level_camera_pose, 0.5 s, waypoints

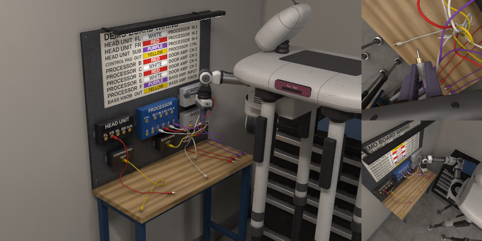R 106 867 2124, -5 100 -5, -30 3 95, 11. Camera 1117, 0 38 93, 100 0 0
R526717781495600495470503595011

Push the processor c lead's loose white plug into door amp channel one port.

R524708803473595511543502590000
